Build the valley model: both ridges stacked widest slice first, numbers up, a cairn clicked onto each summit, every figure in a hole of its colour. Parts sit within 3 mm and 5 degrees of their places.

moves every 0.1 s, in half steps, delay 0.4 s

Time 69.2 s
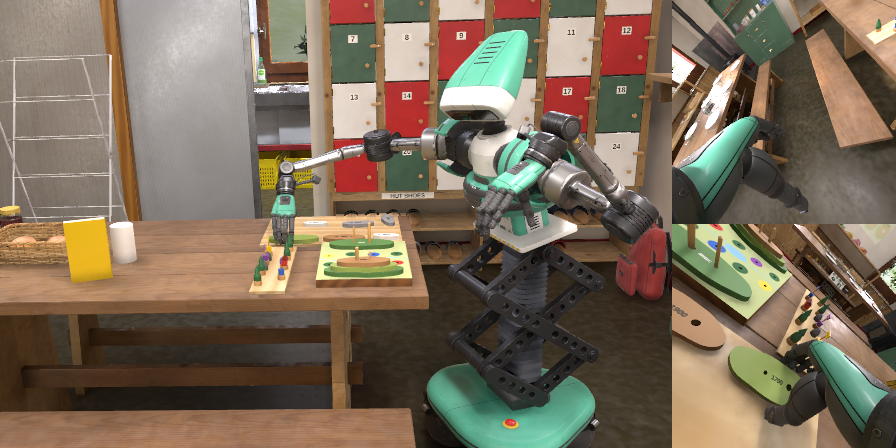C517 R457672778501600501498501400065t515507625i521586626m504586625r488587622l473587610e531606823 L581604582500600500596500529096t515512623i521394624m504394625r487393622l472396602e658613615

R500496500t503541488i500478496m500488497r500494499
R499480498t503539489i500477496r500493499
R493460498500506500500i500475495m501485497l500496500
R477438491500520500500t501536490i499476496m501486498
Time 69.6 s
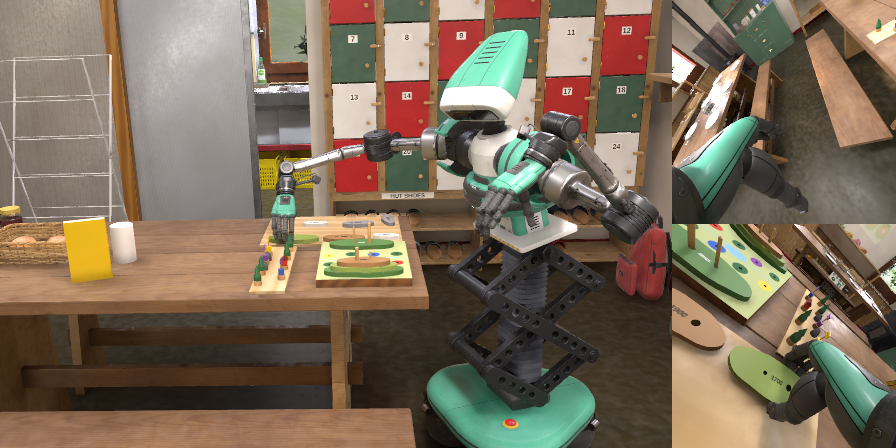C517 R457672778501600501498502400056t515512625i521583625m504583625r488581622l472582610e531606823 L581604582500600500596500529096t515512623i521394624m504394625r487393622l472396602e658613615

R460424481500536500500t500532492i500480497m501488498
R451424476500546500500t500527494i500484498m500491498r500496499
R450434474500552500500t499523496i500486499m500492499e495464488
R453448475498554501500t499520497i500488499m500493499r500497500e494468490
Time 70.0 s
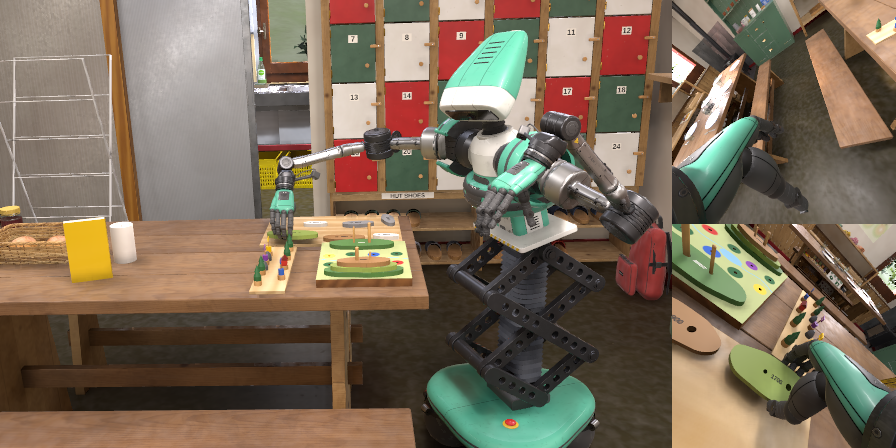C517 R454664778501600502491502400054t516513625i521582625m504582625r487580622l473578610e531603824 L581604582500600500596500529096t515512623i521394624m504394625r487393622l472396602e658613615

R460460474500554503500t498518497i500489499e496470493
R468472477501556502500t499517498m500494499r501498500
R474478478500556500500t499522497i500487499m500493499r501497500
R482484479498554501500t500528495i499484498m500491499r501496499
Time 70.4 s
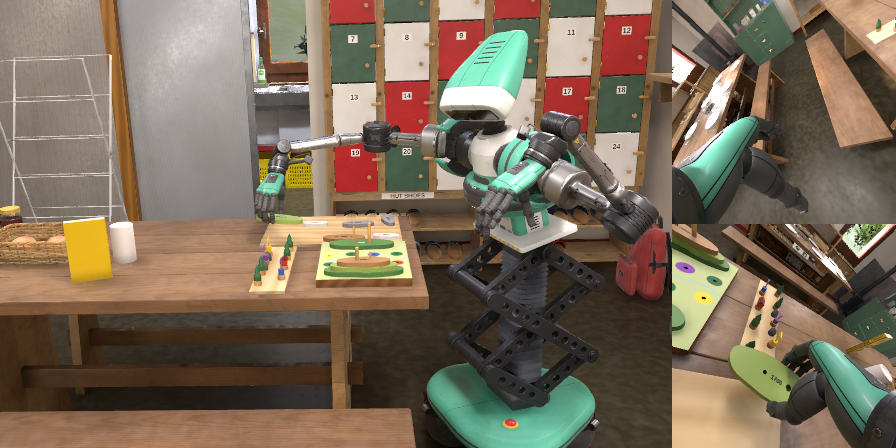C517 R444650772501600501455502410055t516512625i521582626m504582625r487580621l472577610e530597821 L581604582500600500596500529096t515512623i521394624m504394625r487393622l472396602e658613615

R488486479500554503500t501532493i499483497m500490498
R496490483501556502500e502466493
R503494482500556500500r500496500e501464489
R511496483500556500500t502530494i500484498e501462486
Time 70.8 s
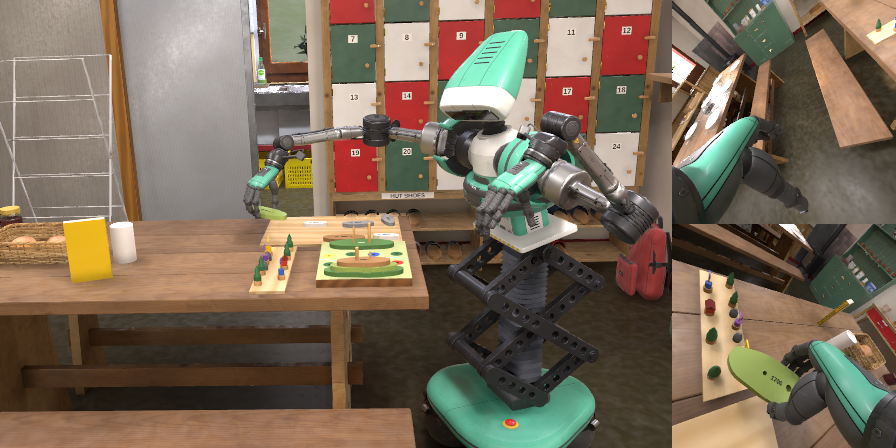C517 R438646767501600501423502436055t515512624i521581626m504581625r488580622l472577610e530591820 L581604582500600500596500529096t515512623i521394624m504394625r487393622l472396602e658613615

R518498485500554500500
R525496487500554500500t501528494i500485498m501492498
R532500486499556498500t500526495i500486498e497490490
R539500488500556500500t500525496m501493499e495496488
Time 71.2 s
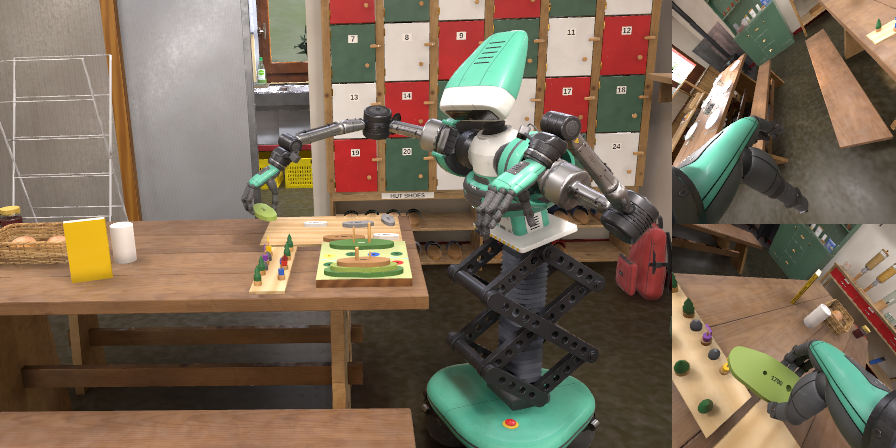C517 R438644764501600502404501472054t515512624i521581625m503581625r488580622l472577610e530584818 L581604582500600500596500529096t515512623i521394624m504394625r487393622l472396602e658614615

R546500490500556500500e498486486
R555500491500556500500i500487499
R562498490500556497500
R569500492500556497500t501526495i499486498
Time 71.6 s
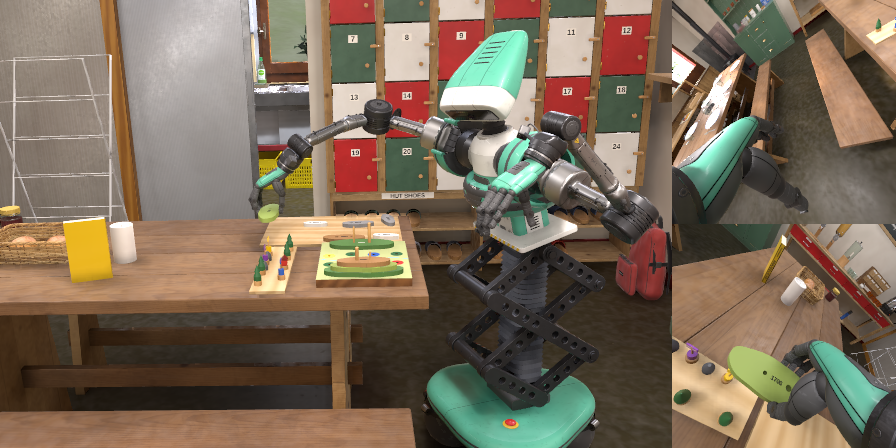C517 R443644761501600501400500508054t515512624i521581625m504581625r488580622l472577610e530581816 L581604582500600500596500529096t515512623i521394624m504394625r487393622l472396602e658613615

R577500493500556497500t501527495m500492498
R587502495500556497500e499486483
R593502495500556497500t501528495i500485498e499486483
R600502497500556497500e500488487
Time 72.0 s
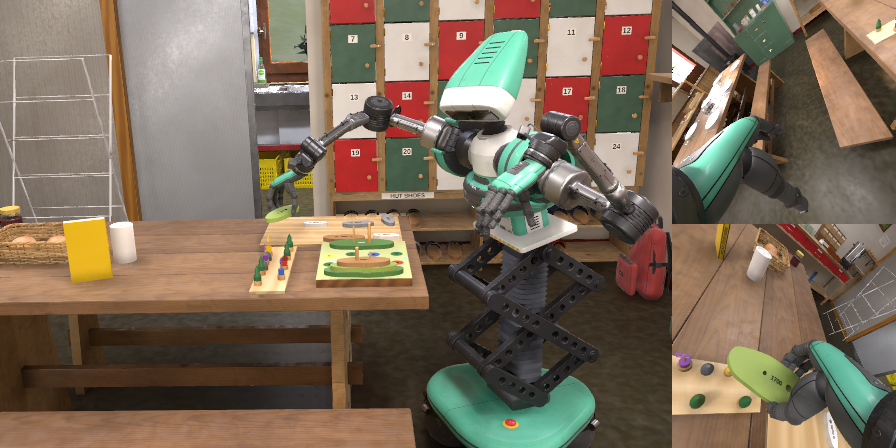C517 R455644759500600501412499547055t515512624i522581626m504582625r488580622l472577610e530578813 L581604582500600500596500529096t515512623i521394624m504394625r487393622l472396602e658613615

R605500498500554497500t501529494m500491499e503484487
R607502499500552494500e503484487
R597502500500546494500e502490493
R572498499499534496500
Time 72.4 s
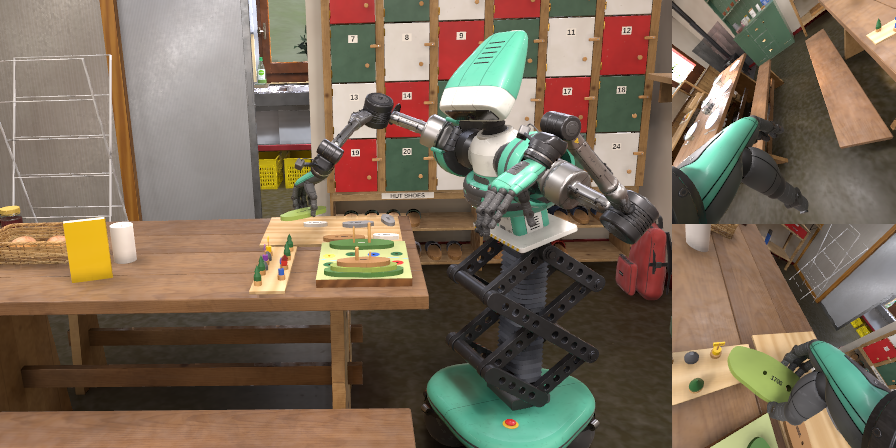C517 R476644758499600501443499582054t515512624i521581625m504581625r488580622l472577610e530574810 L581604582500600500596500529096t515512623i521394624m504394625r487393622l472396602e658613616

R547500500500522497500t501528495
R524500501
R508500501500504494500t501526495m500492498
R502500499
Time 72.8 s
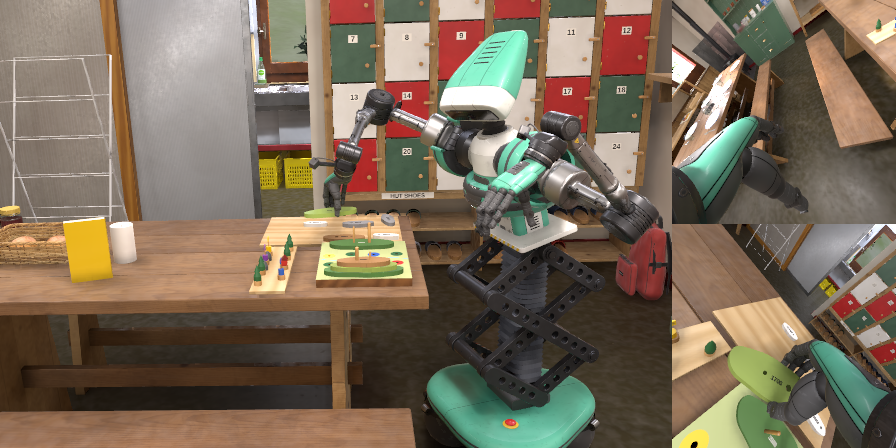C517 R495644758499600501472499596054t515512624i521581625m504581626r488580622l472577610e530572809 L581604582500600500596500529096t515512623i521394624m504394625r487393622l472396602e658613615

Rt500525496i500487499
hold
B500507495
B500518485
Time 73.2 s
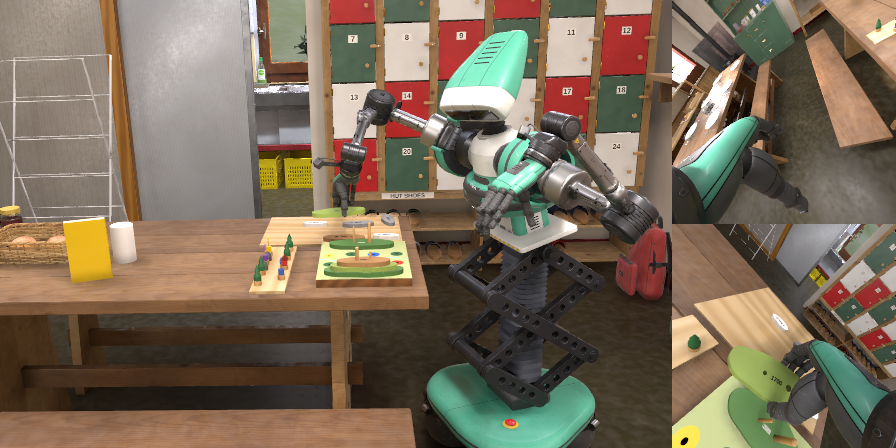C517 R498644758501600501477499597054t515512624i521581625m504581625r488580622l472577610e530572808 L581604582500600500596500529096t515512623i521394624m504394625r487393622l472396602e658613615

Rt501527495i500486498 B501530475
R504496492501500502500 B501539467
B502547460
B502551456
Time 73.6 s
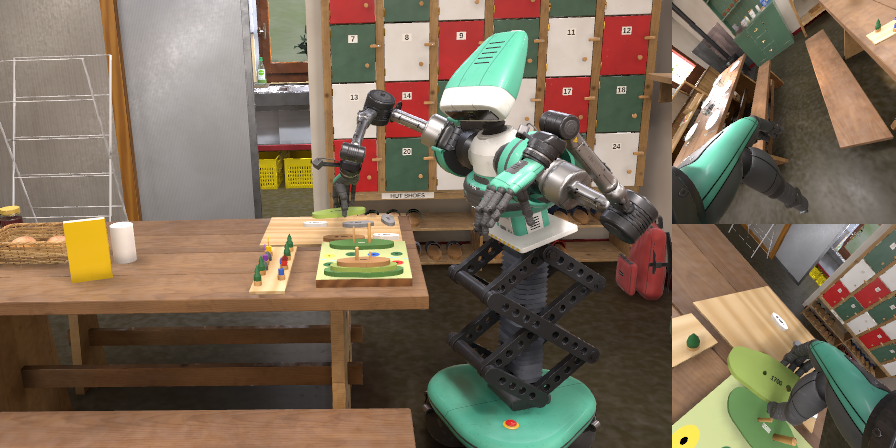C517 R499644758502600501479500598054t515512624i521581626m504581625r488580622l472577610e533572807 L578603581500600499596500527096t515512623i521394624m504394625r487393622l472396602e657613612

B503552455
B502550457
B502545462
B501536470
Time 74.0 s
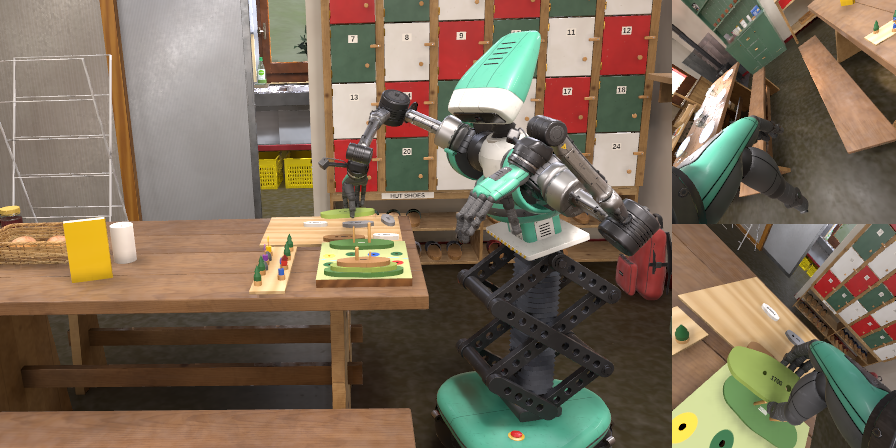C517 R506644753501600501488499599054t515512624i522581626m504581625r488580622l472577610e542572801 L568604570500600500598500518096t515512623i521394624m504394625r487393622l472396602e650613597

B501525479
B500513489
hold
hold
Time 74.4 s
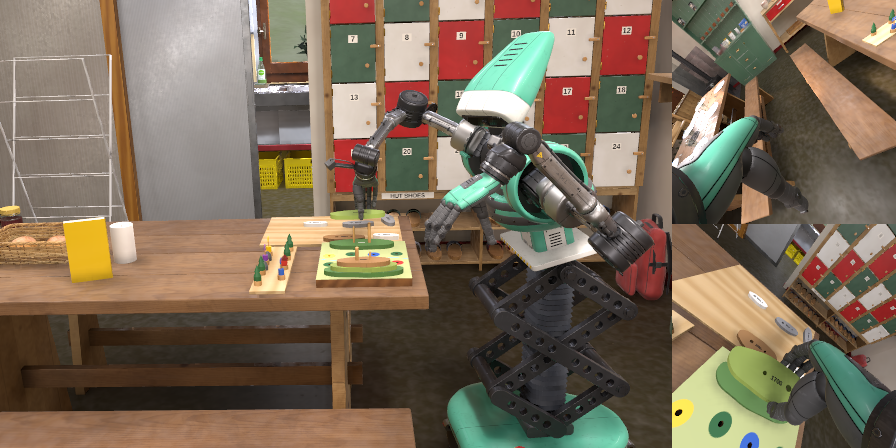C517 R513644748501600501500499600054t515512624i522581626m504581625r488580622l472577610e555572791 L553604558500600500600500506096t515512623i521394624m504394625r487393622l472396602e637613575

hold
hold
hold
hold
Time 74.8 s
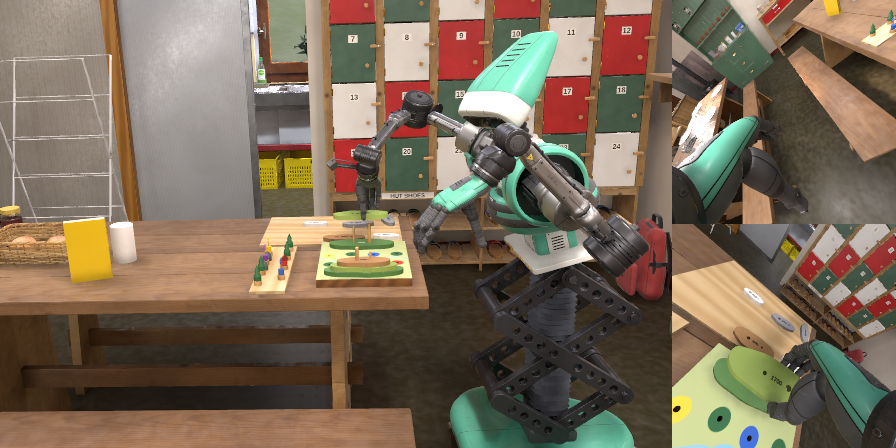C517 R515644747501600501503499600054t515512624i522581626m504581625r488580622l472577610e559572788 L549604556500600500600500503096t515512623i521394624m504394625r487393622l472396602e632613568

hold
hold
hold
hold
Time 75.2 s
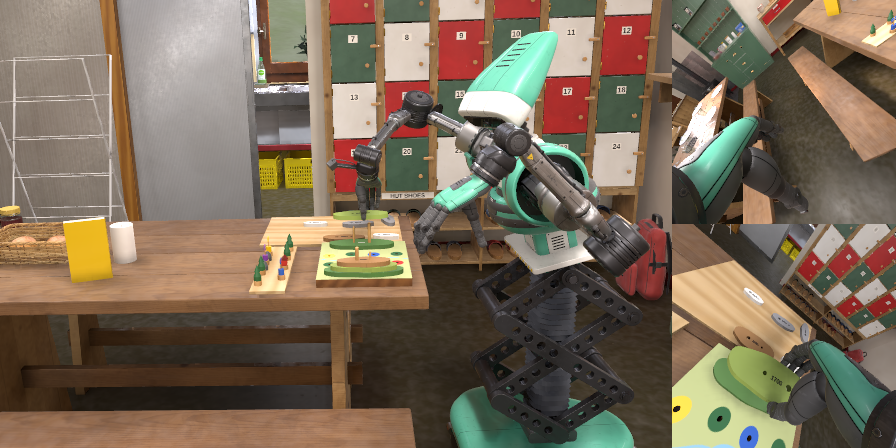C517 R515644747501600501503499600054t515512624i522581626m504581625r488580622l472577610e559572788 L549604556500600500600500503096t515512623i521394624m504394625r487393622l472396602e632613568

R501498502
hold
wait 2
R504502507
R505506512498500501500
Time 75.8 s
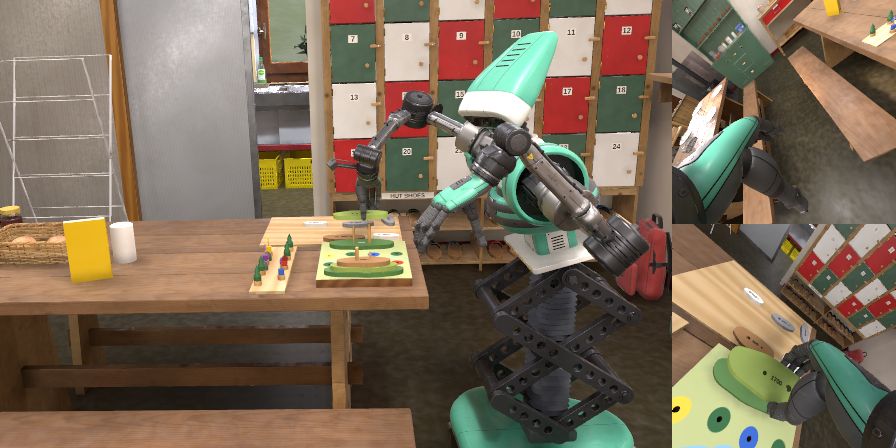C517 R515644747501600501503499600054t515512624i522581626m504581625r488580622l472577610e559572788 L549604556500600500600500503096t515512623i521394624m504394625r487393622l472396602e632613568

R503508510
R501510504
R501508502
hold
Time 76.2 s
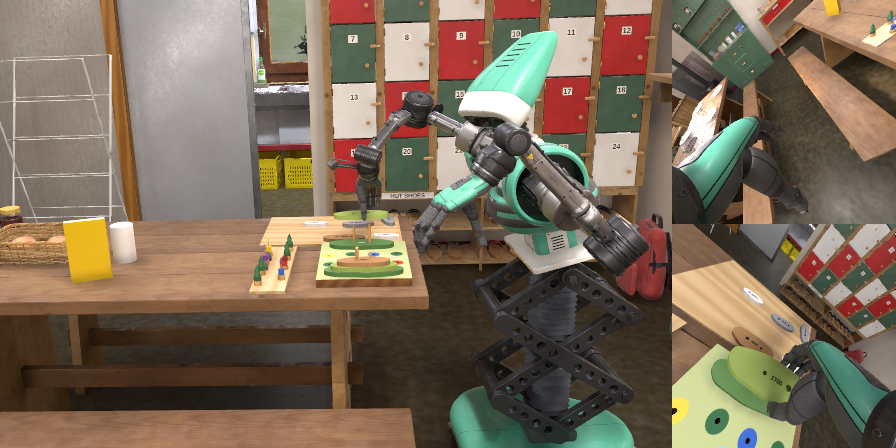C517 R515644749501600500503500600054t515512624i522581626m504581625r488580622l472577610e560572789 L549604556500600500600500503096t515512623i521394624m504394625r487393622l472396602e632613568

hold
R500498500
hold
hold
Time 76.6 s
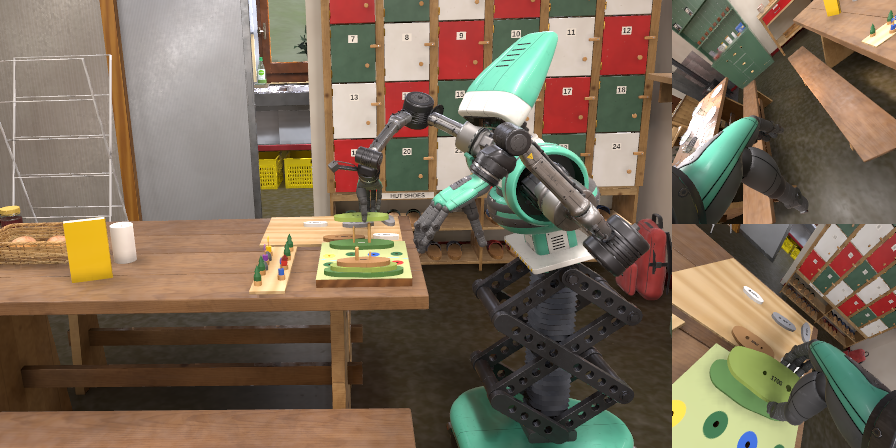C517 R515646749501600500503500600054t515512624i522581626m504581625r488580622l472577610e560573790 L549604556500600500600500503096t515512623i521394624m504394625r487393622l472396602e632613568

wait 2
R500500500
R500502500501500502500
R500506500
R502508499
R500508500
R500510500
R500510500
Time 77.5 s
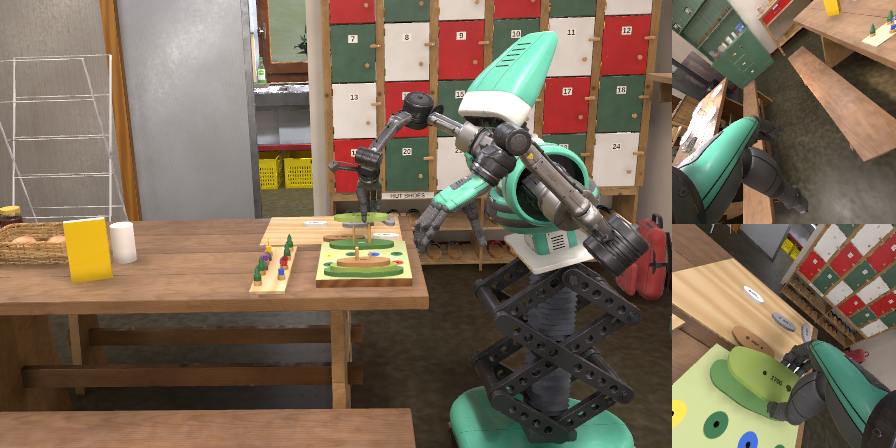C517 R515646749500600501503499600054t515512624i522581626m504581625r488580622l472577610e560573789 L549604556500600500600500503096t515512623i521394624m504394625r487393622l472396602e632613568

R500510500
R500510500
R500510500
R500508500
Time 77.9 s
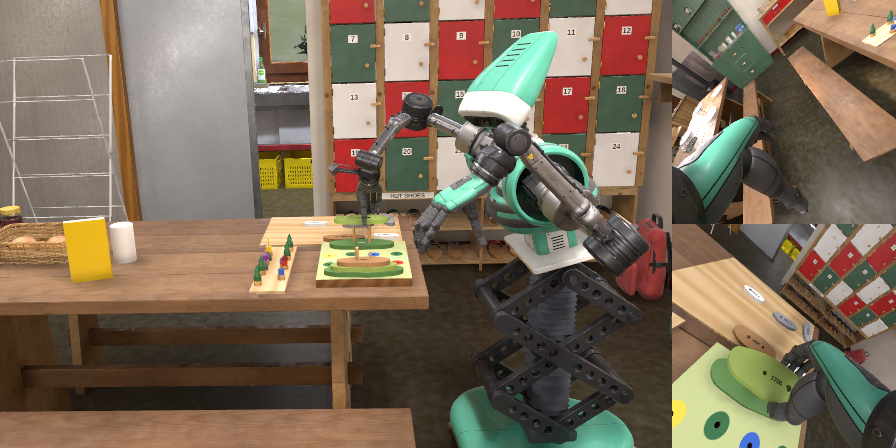C517 R515649749500600501503499600054t515512624i522581626m504581625r488580622l472577610e559574789 L549604556500600500600500503096t515512623i521394624m504394625r487393622l472396602e632613568

R501508502
R501508502
R500508500
hold
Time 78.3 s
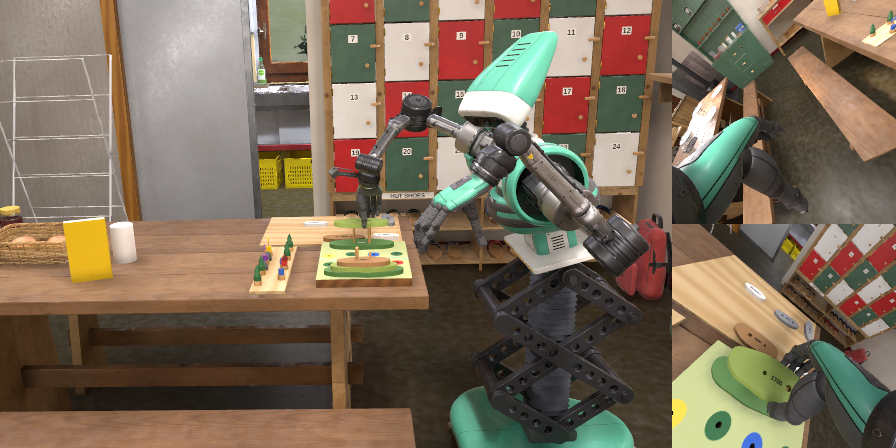C517 R515651749500600501503499600054t515512624i522581626m504581625r488580622l472577610e559575789 L549604556500600500600500503096t515512623i521394624m504394625r487393622l472396602e632613568

R500502500
hold
hold
hold
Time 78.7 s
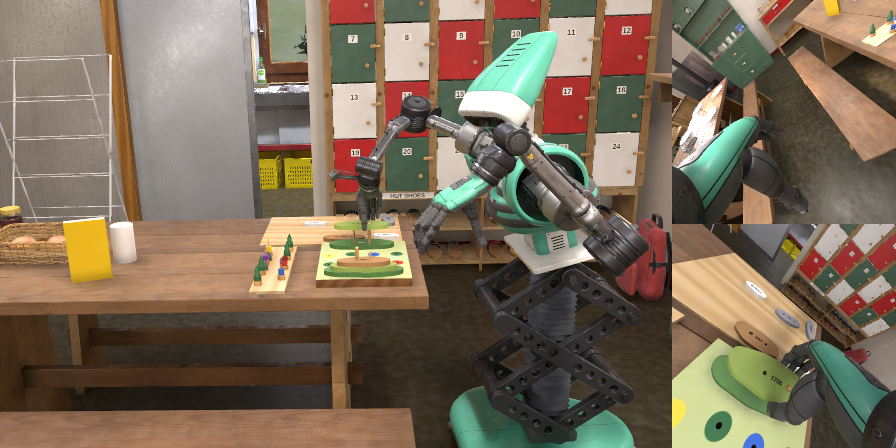C517 R515653749500600501503499600054t515512624i522581626m504581625r488580622l472577610e558576789 L549604556500600500600500503096t515512623i521394624m504394625r487393622l472396602e632613568

R500510500
R502522499
R500532500
R500534500e492510494
R500532500e492508494
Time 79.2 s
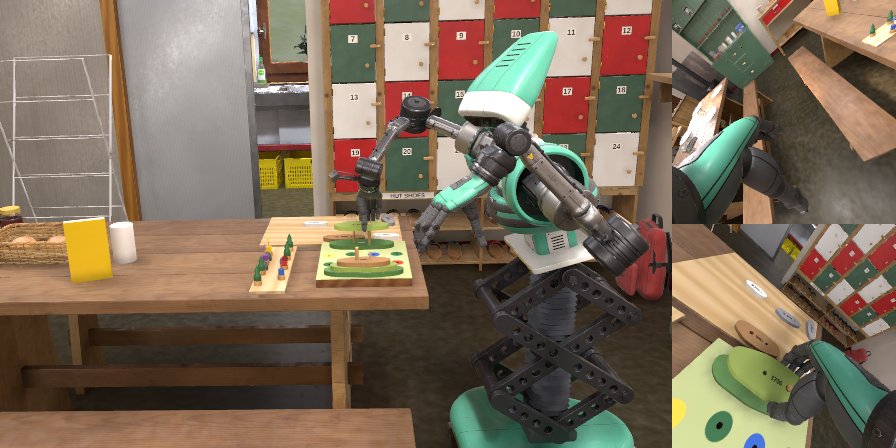C517 R515654749500600501503499600054t515512624i522581626m504581625r488580622l472577610e558577789 L549604556500600500600500503096t515512623i521394624m504394625r487393622l472396602e632613568

R500526500e493508495
R500520500
R500514500
R500506500
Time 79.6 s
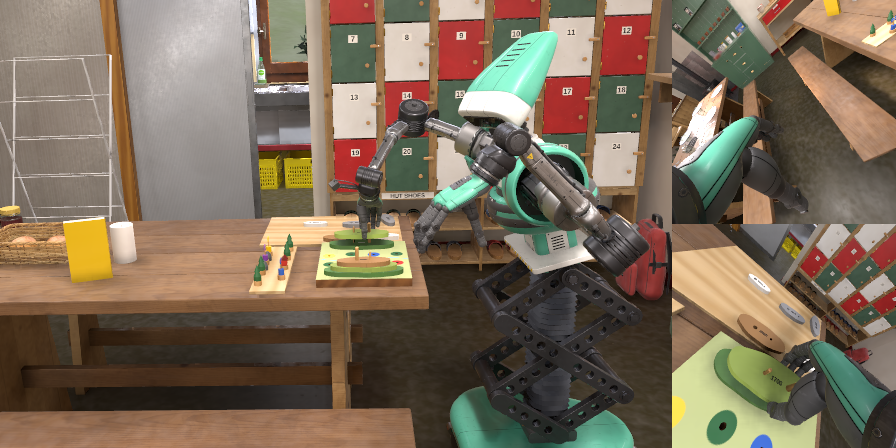C517 R515660749500600501503499600054t515512624i522581626m504581625r488580622l472577610e556579788 L549604556500600500600500503096t515512623i521394624m504394625r487393622l472396602e632613568

hold
hold
Rt501514499i499493500m500496500r500498500
Rt499500500i500499500m500499500r500499500
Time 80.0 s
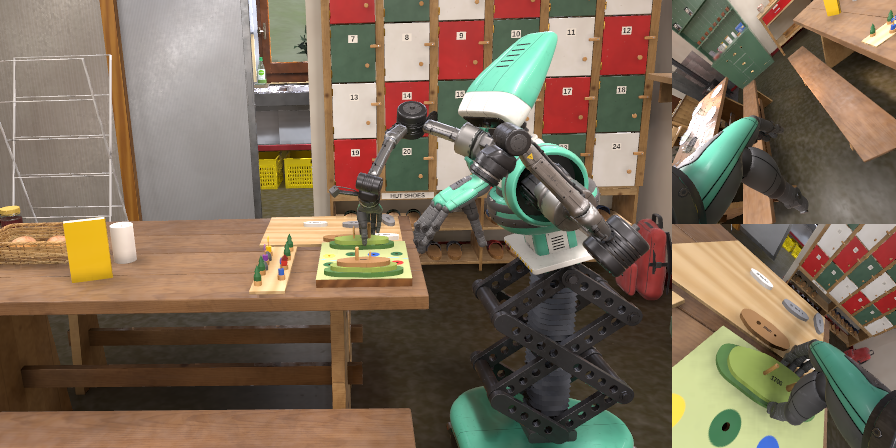C517 R515664749500600501503499600054t515512624i522581626m504581625r488580622l472577610e555580787 L549604556500600500600500503096t515512623i521394624m504394625r487393622l472396602e632614568

Rt500499500i500501500m500501500r500501500l500501500
Rt500499500i500502500m500502500r500502500l500502500
Rt500499500i500502500m500502500r500503500l500503500
Rt500498500i500503500m500503500r500503500l500504500
Rt500494500i500506500m500506500r500507500l500510500
R501500502t500496500i500504500m500504500l500510499
hold
R500500500
R500490500
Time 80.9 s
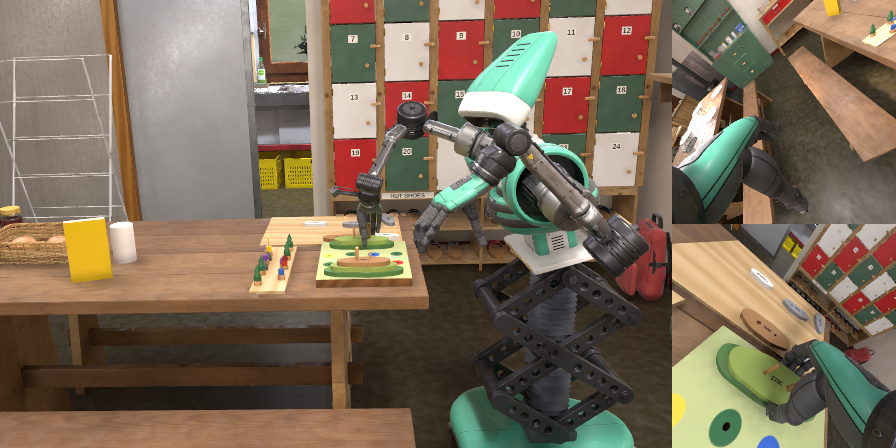C517 R515664749500600501503499600062t515508625i521585626m504585625r488583622l472581610e555580787 L549604556500600500600500503096t515512623i521394624m504394625r487393622l472396602e632614568

R500470500
R501444502
R500416503t500501500e523462512
R487410524
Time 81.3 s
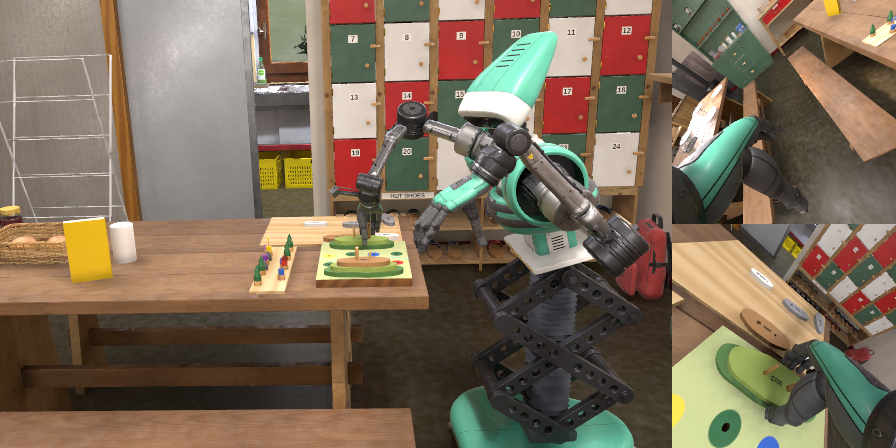C517 R515664749500600501503499600068t515505625i521588626m504588625r488588622l473588610e555580787 L549604556500600500600500503096t515512623i521394624m504394625r487393622l472396602e632614568

R469426560
R455464587499502498500
R447506599499504498500
R453550587e507524520
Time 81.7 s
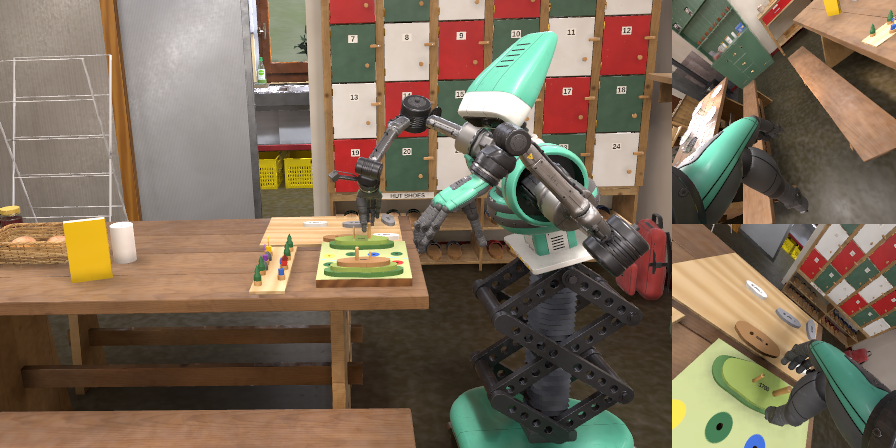C517 R515650750500600501503499600068t515505625i521588626m504588625r488588622l473588610e558576789 L549604556500600500600500503096t515512623i521394624m504394625r487393622l472396602e632614568

R465584561e494530508
R481588534e487530500
R493568516e486530499
R497540505501502502500e494524500
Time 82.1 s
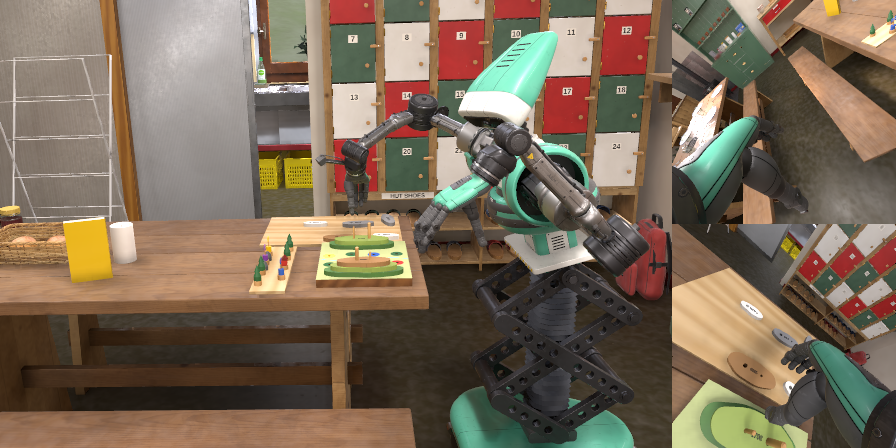C517 R505646768501600500505500600068t515506625i521588626m504588625r488588622l473588610e565575797 L549604557500600500600500503096t515512623i521394624m504394625r487393622l472396602e632614568

hold
hold
R502500499
hold
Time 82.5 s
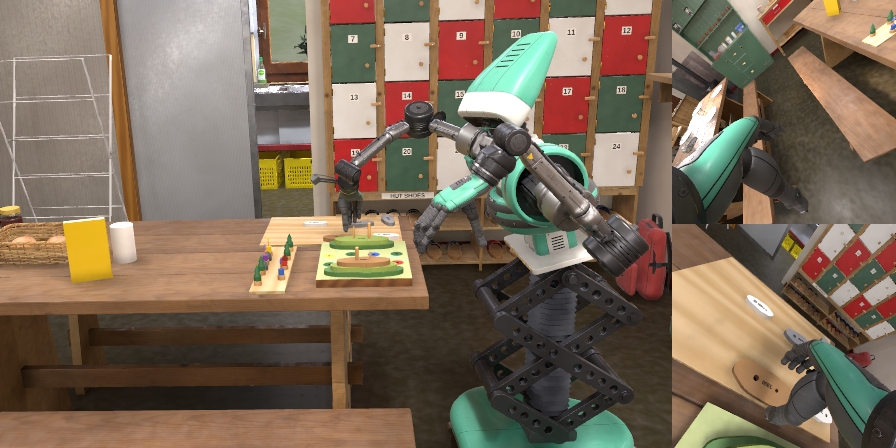C517 R502663775501600500505500600068t515506625i521588626m504588625r488588622l473588610e562583798 L549604556500600500600500503096t515512623i521394624m504394625r487393622l472396602e632614568

hold
hold
hold
hold
R500508500
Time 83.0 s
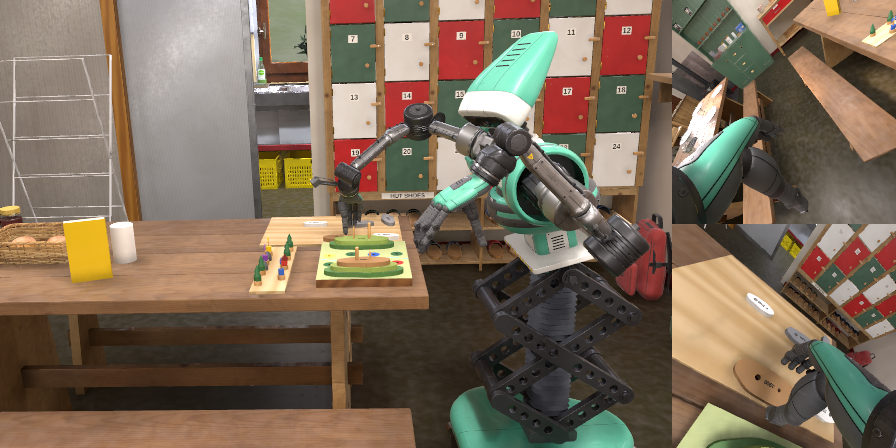C517 R502663775501600501506499600068t515506625i521588626m504588625r488588622l473588610e562583797 L549604556500600500600500503096t515512623i521394624m504394625r487393622l472396602e632613568

R501518502
R501522502500498500500
R500520500e498520504
R502520499e498520504
R501518502e496520501
R500514500
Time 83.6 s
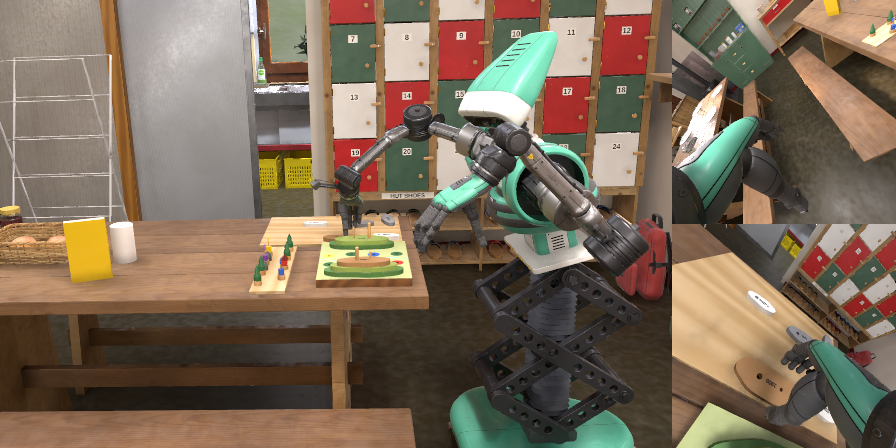C517 R502666775501600501505499600068t515506625i521588626m504588625r488588622l473588610e562584797 L549604556500600500600500503096t515512623i521394624m504394625r487393622l472396602e632613568

R500512500
R500508500500500500500
hold
hold
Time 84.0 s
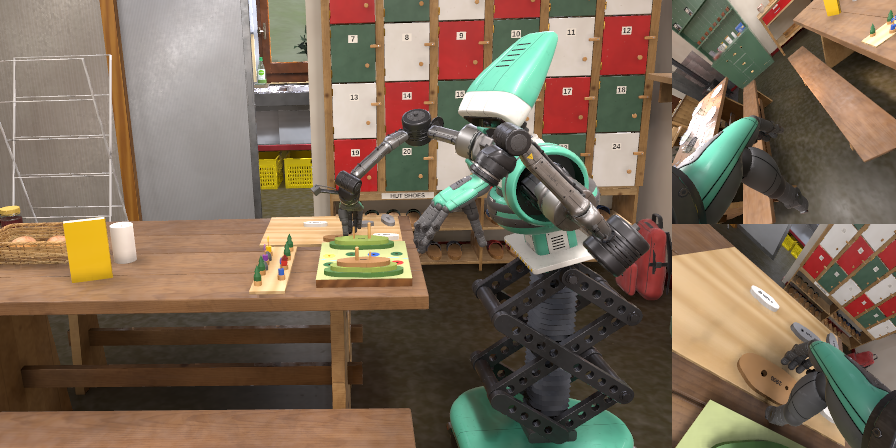C517 R502670775501600501505499600068t515506625i521588626m504588625r488588622l473588610e561588798 L549604556500600500600500503096t515512623i521394624m504394625r487393622l472396602e632613568

Rt500502500i500498500m500497500r500498500l499500500
Rt500508500i500493500m500492500r500492500l500495500
Rt500511500i500489500m500488500r500488500l500492499
Rt500511500i500489500m500488500r500488500
Rt500503500i500499500m500499500r500495500l499497498
Rt501516497i499493499m500497499r500498500l499498499
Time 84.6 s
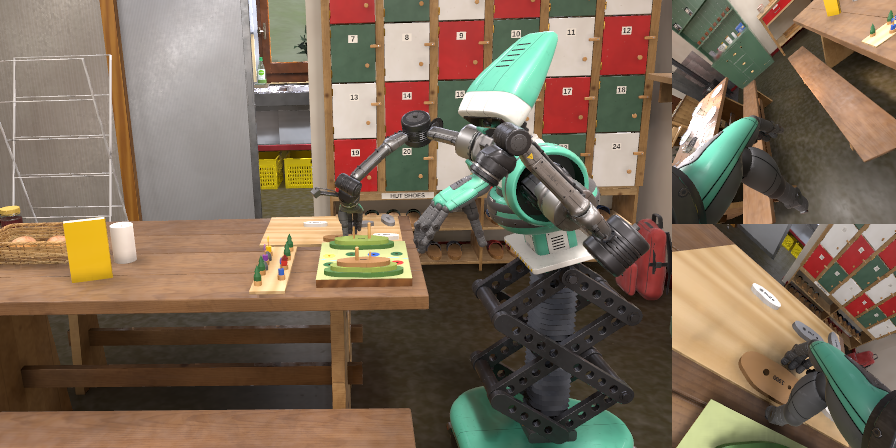C517 R502671775501600501505499600067t515506625i521588626m504588625r488588622l473587610e561589798 L549604556500600500600500503096t515512623i521394624m504394625r487393622l472396602e632613568

Rt503532492i499485497m501493498
Rt504540487i499478495m501489497r500493498
R500496500t503537488m501488497
R500480500500498500500t503540486i500474494m500484496l500496500
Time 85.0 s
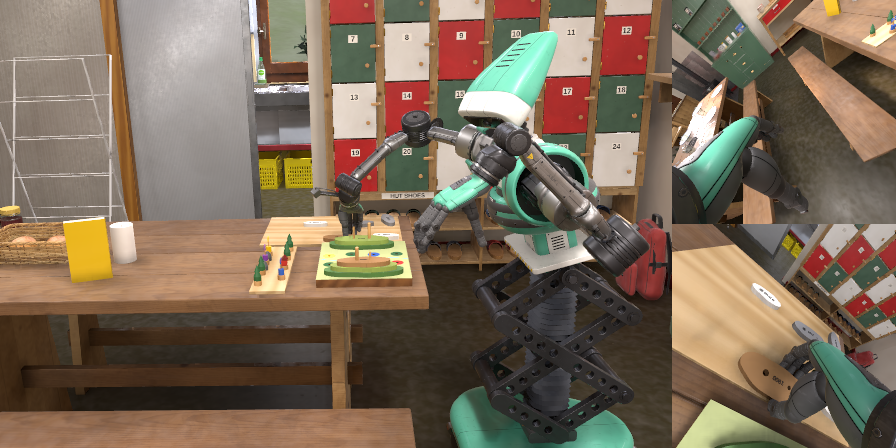C517 R502671775501600501505499600049t515514625i521579626m504578626r488576622l473578609e561589798 L549604556500600500600500503096t515512623i521394624m504394625r487393622l472396602e632613568

R499462498500492500500t502539486i500475494m500485496
R492454494500476500500t501536488i500477495m500487497r501495499
R487452490500460500500t500532491i499481497m501489498r501496500
R483456489500450500500t499527493i500484497m501490498e521480516
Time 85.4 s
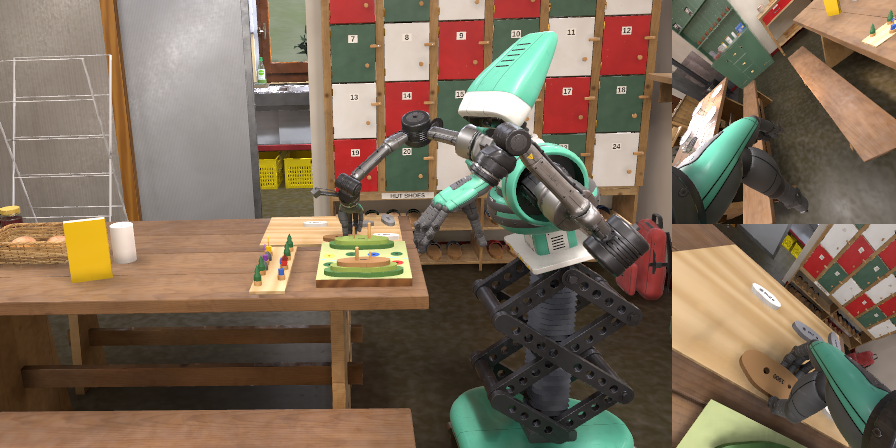C517 R502671775501600501504499600045t517518624i521579625m504577625r487575621l472577609e561588798 L549604556500600500600500503096t515512623i521394624m504394625r487393622l472396602e632613568

R481462487500444500500t499523494i500486497m501491498r500497500
R484466487500444500500t499520496i500487498m500492498e527500529
R486468486498444501500t499518496i499489498e530510530
R488472486498444501500t499520496i499488498e532508528
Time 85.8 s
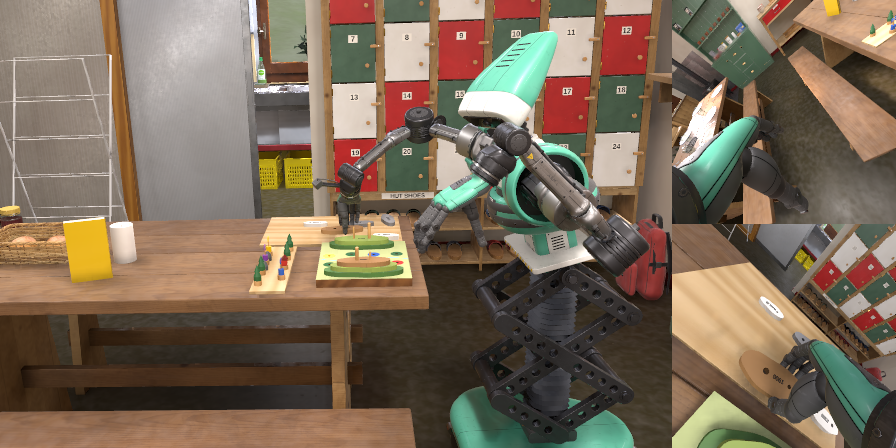C517 R500661774501600501483500599045t516518624i521578626m504577625r488575622l472573609e565584801 L549604556500600500600500503096t515512623i521394624m504394625r487393622l472396602e632613568

R490472485500444500500t500524495i500487498r500496499e533498524
R493476485500444500500t501530493i500484497m501491498
R494478487498444501500t501532492i500482497m501490498r500495499
R496478485498444501500t501532491
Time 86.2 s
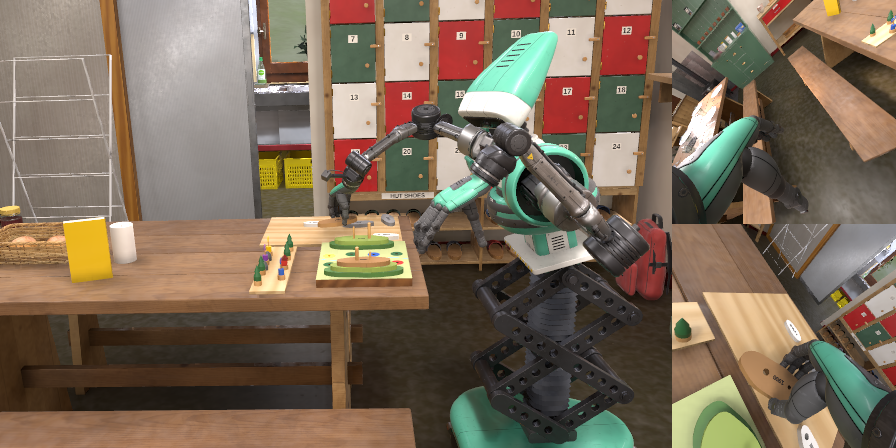C517 R496654771501600501444500583046t515517624i521578625m504577625r488575622l472573609e572585807 L549604556500600500600500503096t515512623i521394624m504394625r487393622l472396602e632613568

R498480486498444501500
R500482484498444501500t501531492i499483497
R501484486500444500500e530508517
R503486485500444500500t501529493i499484497r501496499e528504515
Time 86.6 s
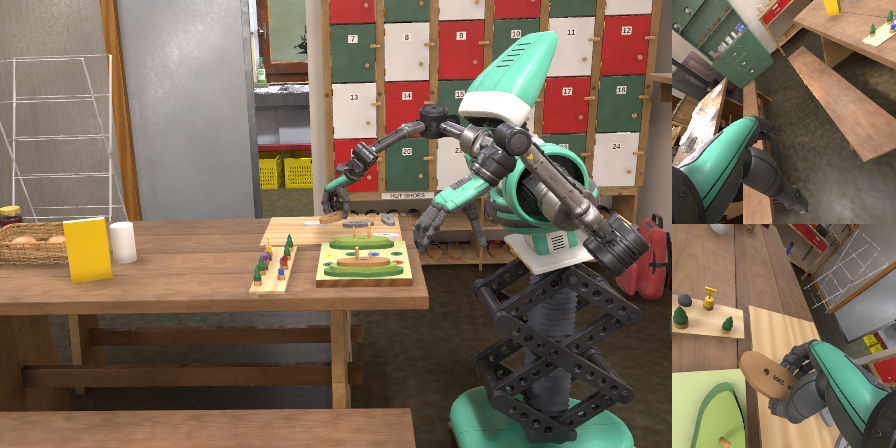C517 R495650768502600501418501557045t515517624i521578625m504577625r487575622l472573609e577586811 L549604556500600500600500503096t515512623i521394624m504394625r487393622l472396602e632614568

R506488485498444501500t501527494i500485498m500491498
R508490485497444500500t500525494i500486498m500492498
R511490485499444498500t500524495i500487498
R510490484500444500500r500497500
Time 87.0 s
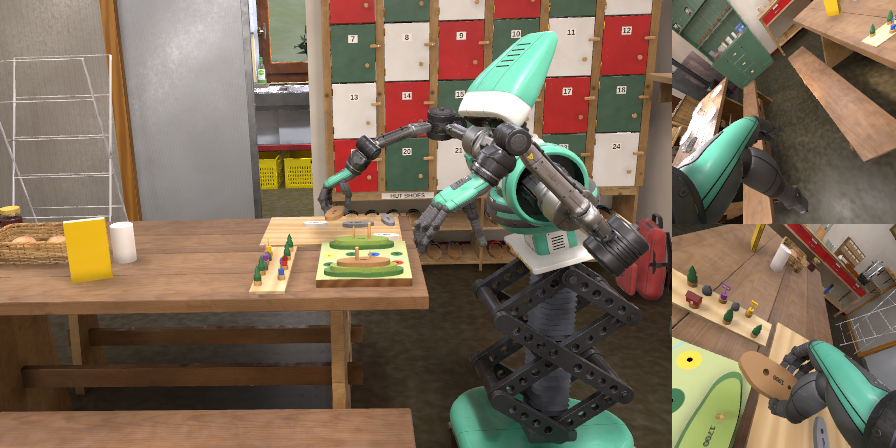C517 R494646764501600501401501513045t515517624i521577625m504576625r487574622l472573609e584588815 L549604556500600500600500503096t515512623i521394624m504394625r487393622l472396602e632613568

R513492484498444501500t500523495
R516494484498444501500
R517494483500444500500
R520494483500444500500t501526494i500486497r500496499e490498498
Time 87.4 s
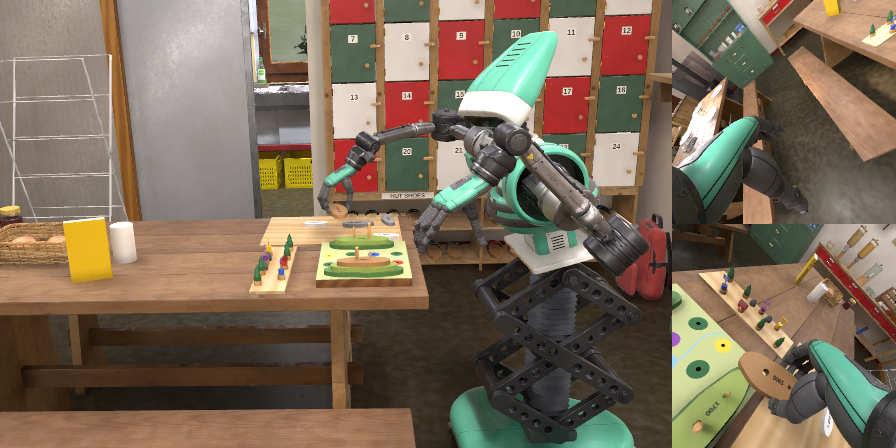C517 R496644761502600501404502472046t515516624i521577626m504576625r488574622l472573609e588590817 L549604556500600500600500503096t515512623i521394624m504394625r487393622l472396602e632613568

R521498482500444500500e489496496
R521496482500444500500e486496493
R524498482500444500500t501528494i499485498m500491498e484498493
R527498482500444500500t501528493e482498491
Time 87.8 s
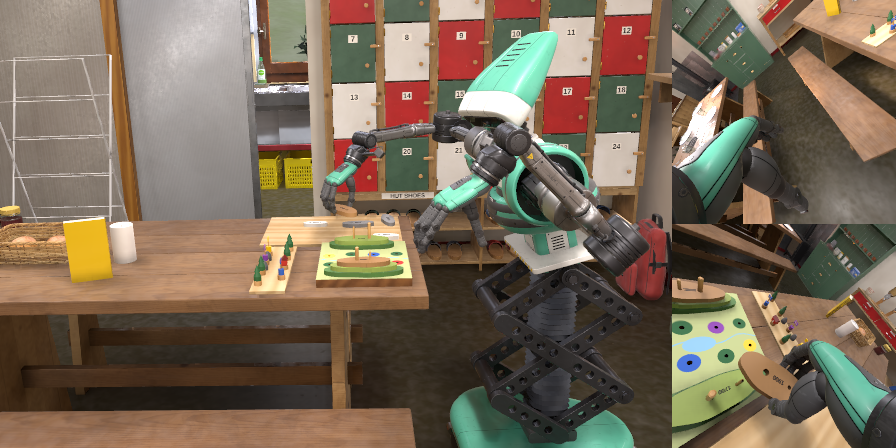C517 R499642757501600501421501439046t515516624i521577626m504576625r488575622l472573609e588591817 L549604556500600500600500503096t515512623i521394624m504394625r487393622l472396602e632613568

R529500481500444500500e478496490
R527500482500448500500i500485497
R527504485499454498500t501527494
R518512490499468498500
